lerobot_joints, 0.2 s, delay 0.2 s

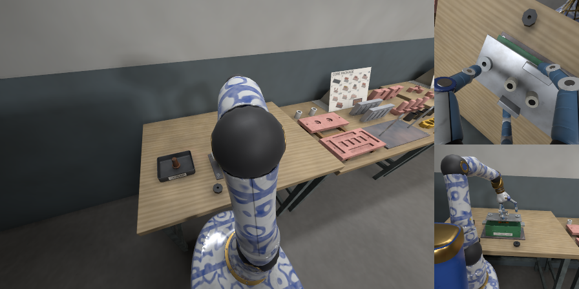R joints -52 12 -72 104 -9 66 -105, 434 -163 167, -1 -36 -93, 1 93 -36, 111, tips 0 -57 147, 57 33 146, -57 33 146. Torso joints 428. Base. Head -18 46. Camera 18 126 604, 66 -21 -72, -31 -95 0
{"j1.pos": -52.5, "j2.pos": 12.5, "j3.pos": -72.1, "j4.pos": 104.0, "j5.pos": -9.1, "j6.pos": 65.9, "j7.pos": -104.8, "grip.pos": 78, "thumb_x.pos": 0.0, "thumb_y.pos": -56.9, "thumb_z.pos": 146.8, "index_x.pos": 57.4, "index_y.pos": 33.5, "index_z.pos": 146.3, "middle_x.pos": -57.4, "middle_y.pos": 33.5, "middle_z.pos": 146.2, "t1.pos": 428.4, "forward.pos": 0.0, "left.pos": 0.0, "turn_left.pos": 0.0, "pan.pos": -17.8, "tilt.pos": 45.7}

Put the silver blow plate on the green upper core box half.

{"j1.pos": -51.9, "j2.pos": 12.6, "j3.pos": -71.6, "j4.pos": 105.2, "j5.pos": -8.5, "j6.pos": 64.6, "j7.pos": -104.9, "grip.pos": 67, "thumb_x.pos": 0.0, "thumb_y.pos": -56.6, "thumb_z.pos": 146.7, "index_x.pos": 5.4, "index_y.pos": 21.6, "index_z.pos": 137.3, "middle_x.pos": -5.4, "middle_y.pos": 21.5, "middle_z.pos": 137.2, "t1.pos": 428.7, "forward.pos": 0.1, "left.pos": 0.0, "turn_left.pos": 0.0, "pan.pos": -17.7, "tilt.pos": 45.7}
